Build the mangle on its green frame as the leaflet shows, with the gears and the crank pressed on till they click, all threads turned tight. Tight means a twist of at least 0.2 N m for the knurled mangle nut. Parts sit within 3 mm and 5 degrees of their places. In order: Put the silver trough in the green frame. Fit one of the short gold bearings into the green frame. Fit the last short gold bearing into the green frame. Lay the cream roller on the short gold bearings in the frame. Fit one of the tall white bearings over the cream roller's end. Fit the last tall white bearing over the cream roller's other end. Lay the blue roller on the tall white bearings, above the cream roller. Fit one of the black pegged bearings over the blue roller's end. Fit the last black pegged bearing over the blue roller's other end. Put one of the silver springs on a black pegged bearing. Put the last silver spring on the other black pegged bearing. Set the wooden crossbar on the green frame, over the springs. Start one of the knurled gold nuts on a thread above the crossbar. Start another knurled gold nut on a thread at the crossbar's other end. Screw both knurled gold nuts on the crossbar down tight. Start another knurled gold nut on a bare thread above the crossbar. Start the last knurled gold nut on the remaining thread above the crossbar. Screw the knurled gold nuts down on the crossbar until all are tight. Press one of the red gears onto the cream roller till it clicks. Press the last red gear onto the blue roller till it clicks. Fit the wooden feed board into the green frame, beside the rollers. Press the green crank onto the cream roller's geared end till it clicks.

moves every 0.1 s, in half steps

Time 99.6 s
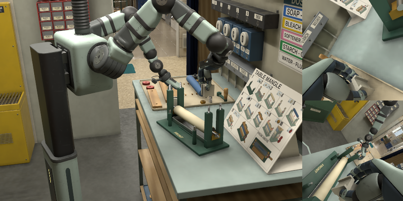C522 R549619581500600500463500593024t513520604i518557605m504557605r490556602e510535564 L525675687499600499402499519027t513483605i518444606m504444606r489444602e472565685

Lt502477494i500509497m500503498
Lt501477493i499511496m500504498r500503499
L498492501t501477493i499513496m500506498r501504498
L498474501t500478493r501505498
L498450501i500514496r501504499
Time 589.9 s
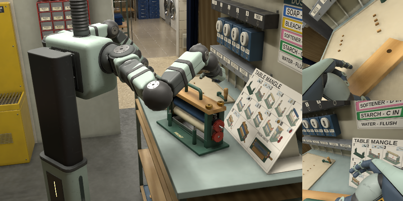C522 R555615595467559574594518528057t512504604i520574605m505574605r492534555e501597504 L503680735502599489430494429043t513495604i518410604m505470561r489416602e446581691

Li500506502r500504500
Li500504501r500506500
Li500503501
Li500503501r500504500
Lr500503500
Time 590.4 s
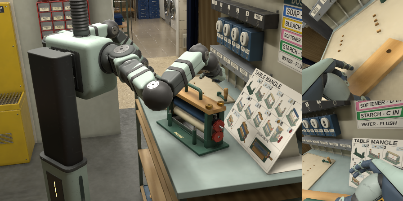C522 R555615595467559574594518528057t512504604i520574605m505574605r492534555e501597504 L503680735502599489430494429040t513495604i518415605m505470561r489422602e446581691

Li500501500
hold
Li501500500
Li500502500
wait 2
Li500503500
Li500504500
Li500504500
Li500504500
Li500504500
Li500504500
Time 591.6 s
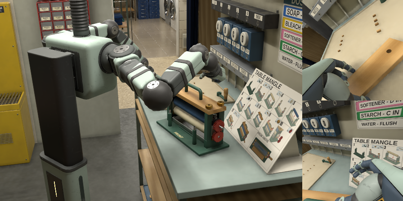C522 R555615595467559574594518528057t512504604i520574605m505574605r492534555e501597504 L503680735502599489430494429035t513495604i518426606m505470561r489424602e446581691

Li500503500
Li500503500
hold
hold
L498504501
L497506499
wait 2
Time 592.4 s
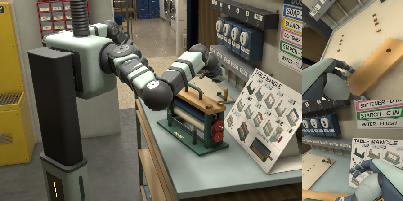C522 R555615595467559574594518528057t512504604i520574605m505574605r492534555e501597504 L503681735502599489430494429033t513495604i518429606m505470561r489424602e446582691

hold
Lt500485500i500500499
Lt498487501i500499499
Lt498487501i500500499
Lt498487500i500502500
Lt498483498i500506501
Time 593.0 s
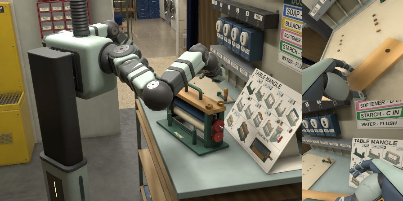C522 R555615595467559574594518528057t512504604i520574605m505574605r492534555e501597504 L503681735502599489430494429023t511484606i518425605m505470561r489424602e446582691

Lt498483498i499505501
L498502501t499483498
Lt501484497i499509500r500504500
Lt503484497i500509500r500507500
hold
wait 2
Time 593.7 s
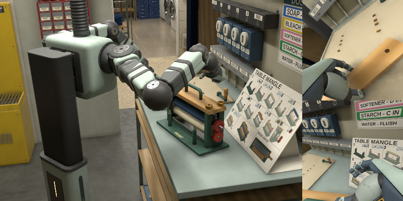C522 R555615595467559574594518528057t512504604i520574605m505574605r492534555e501597504 L503681735503599489430494429021t510480606i518423605m505470561r489422602e446582691

L497494499
L497486499
L498472501
L498462501
L497452499
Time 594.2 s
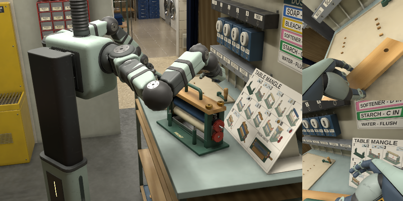C522 R555615595467559574594518528057t512504604i520574605m505574605r492534555e501597504 L503675735503599490430494429021t511481606i517423605m505470561r489422602e446577691

L497448499
L500464500
hold
L497500499
hold
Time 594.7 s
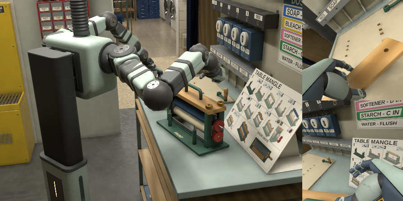C522 R555615595467559574594518528057t512504604i520574605m505574605r492534555e501597504 L503669735502599489430494429021t511481606i517423605m505470561r489422602e445571690

hold
L496474495
L495448489500498500500
L495426483
L493416479500498500500
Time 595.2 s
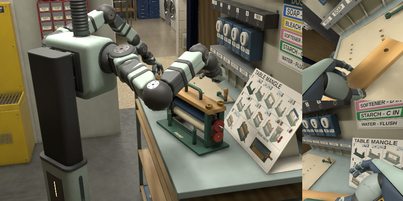C522 R555615595467559574594518528057t512504604i520574605m505574605r492534555e501597504 L503657733503599490431494428021t511481606i517423605m505470561r489422602e444562687

L493410477500498500500
L490410476500496500500
L491412471
L489414466498496501500e481434453
L487418458498496501500
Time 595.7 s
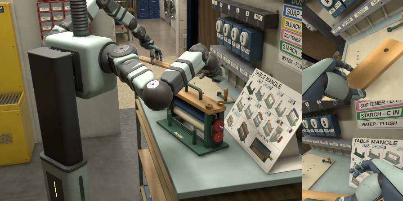C522 R555615595467559574594518528057t512504604i520574605m505574605r492534555e501597504 L501633725503599490434494426021t511481606i517423605m505470561r489422602e439543677

L485420452500496500500
L484424448500496500500
L483430447500496500500
L486442454500496500500
L487456466
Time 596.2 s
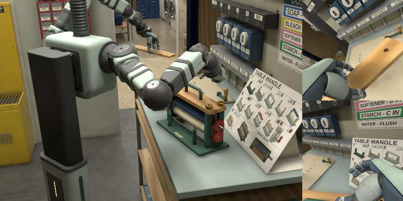C522 R555615595467559574594518528057t512504604i520574605m505574605r492534555e501597504 L498616713503599490436494423021t511481606i517423605m505470561r489422602e431529663

L495476483e482486489
L496494495
hold
hold
hold
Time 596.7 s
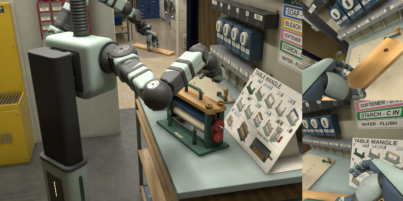C522 R555615595467559574594518528057t512504604i520574605m505574605r492534555e501597504 L497613711503599490436494423021t511481606i517423605m505470561r489422602e429527661

B495495495
B488487487
B478478477
B470470468
B463463461
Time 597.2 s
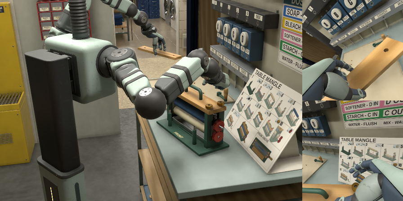C522 R555615570473559576596518520057t512504604i520574605m505574605r492534555e496597487 L507613691502599489431494428021t511481606i517423605m505470561r489422602e434527648

B458458457
B455456454
B454455453
B456456453
B459459457
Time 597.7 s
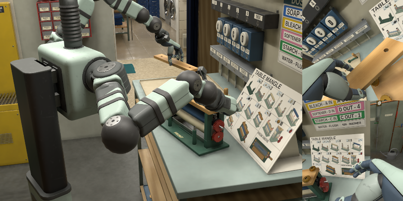C522 R550615513486559580598518504057t512504604i520574605m505574605r492534555e479597443 L523613640500599490419494441021t511481606i517423605m505470561r489423602e444527612

B464464462
B470471469
B479478477
B488487486
hold
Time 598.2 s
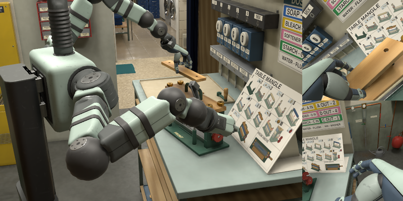C522 R544615485494558581598518495057t512504604i520574605m505574605r492534555e464597418 L528613614500599490415494448021t511481606i517423605m505470561r489423602e447527590

hold
hold
hold
hold
hold
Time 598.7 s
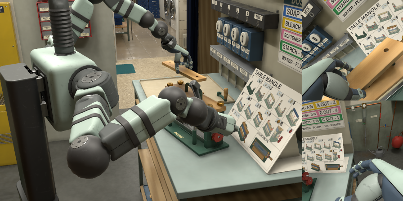C522 R544615486493559581598518495057t512504604i520574605m505574605r492534555e464597418 L528613615499599489415494448021t511481606i517423605m505470561r489423602e448527590

hold
hold
hold
hold
L483504480499502496500e487492500
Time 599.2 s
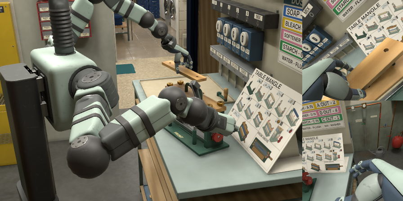C522 R544615486493559581598518495057t512504604i520574605m505574605r492534555e464597418 L528613614500599489415494448021t511481606i517423605m505470561r489423602e448527590

L469506461500502494500e473482500
L458508444500504492500
L450512434499504490500e464478486
L449524430499504490500e470484499
L456534438501504489500e485494511
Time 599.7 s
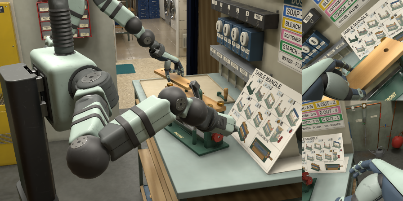C522 R544615486493559581598518495057t512504604i520574605m505574605r492534555e464597418 L517617598508599489413502451021t511481606i517423605m505470561r489423602e440523589

L470556459501504491500e517510507
L483578480502502493500e547528515
L494588494502500493500e564542524
L500590500502500493500e568550517
L501590502503500495500e569558508
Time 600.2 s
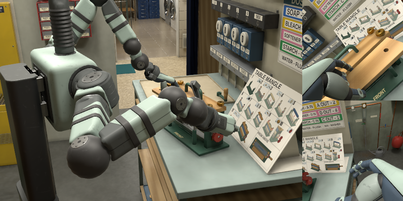C522 R544615486493559581598518495057t512504604i520574605m505574605r492534555e464597418 L515638594514599491412509453021t511481606i517423605m505470561r489423602e451530593

L499588503505500494500e568566523
L501582504504500492500e561570534
L506574506502500493500e551572536
L514554512503500495500e534556529
L522530516503500495500e520536517
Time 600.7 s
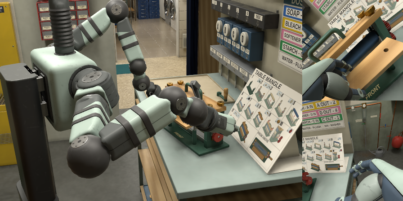C522 R544615486493559581598518495057t512504604i520574605m505574605r492534555e464597418 L518656596519598494413514453021t511481606i517423605m505470561r489423602e465548600

L522514516503500495500e511522507
L519508513e508516504
L518506511503500497500e506512505
L516506510e506512505
L508504506e503508503
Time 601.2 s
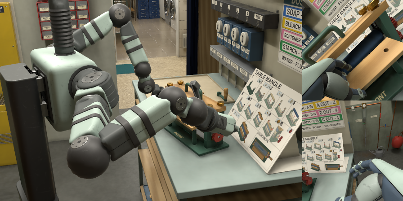C522 R544615486493559581598518495057t512504604i520574605m505574605r492534555e464597418 L523658599522598496413517454021t511481606i517423605m505470561r489423602e468552602

L503502503499500498500e502502499
Le501502497
hold
hold
L501502502
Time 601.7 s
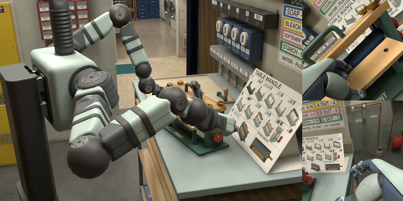C522 R544615486493559581598518495057t512504604i520574605m505574605r492534555e464597418 L524658599522597495413518454021t511481606i517423605m505470561r489423602e468552602

L503506503
L503506503
hold
hold
hold
L498506501
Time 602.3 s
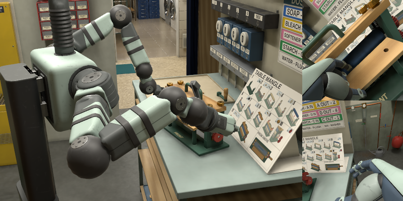C522 R544615486493559581598518495057t512504604i520574605m505574605r492534555e464597418 L525659600522597495413518454021t511481606i517423605m505470561r489423602e468553602

L498510501
L498512501499500503500
L498512501t502488498r501503500
L498510501499500503500t502486497r501504500
L498508501497500503500t502483497r502505501
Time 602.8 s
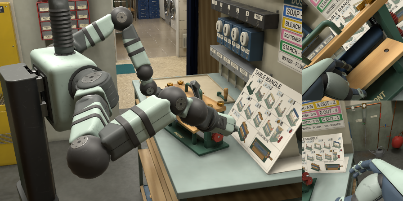C522 R544615486493559581598518495057t512504604i520574605m505574605r492534555e464597418 L525662599521598495413516454021t512481606i518423605m505470561r490423602e469555602

L498508501497500503500t501482496r501506501
L500508500497500505500t500482496
L501508502497500505500
L498508501497500505500
L499510503
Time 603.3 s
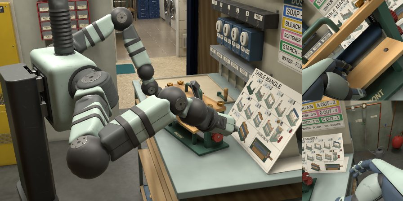C522 R544615486493559581598518495057t512504604i520574605m505574605r492534555e464597418 L525663599517598493413512453021t511480606i518422605m505470561r490422603e469555603

L499510503497500503500
hold
hold
L498506501t500507500i500497500r500497500
Lt503513500r500495500
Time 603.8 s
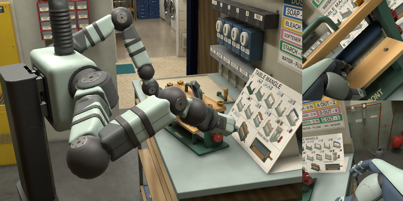C522 R544615486493559581598518495057t512504604i520574605m505574605r492534555e464597418 L525664599516598492412511453024t512482606i518421605m505470561r490421603e469556603

Lt505515500i500497500r500495500
Lt503514499i500497500r500495499
Lt498509498i500499500r500496499
Lt497504499r500498499
Lt497500499i500501500r500500499
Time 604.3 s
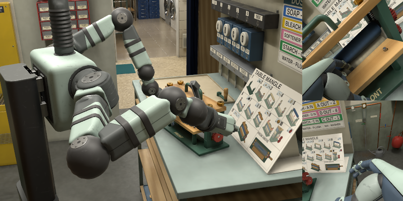C522 R544615486493559581598518495057t512504604i520574605m505574605r492534555e464597418 L524664599516598492413511453041t513498605i518418605m505470561r490418602e469556603

Li500501500r499501499
Lr499502499
Lr499502500
Lr500501501
Lr500501501
Lr500501501
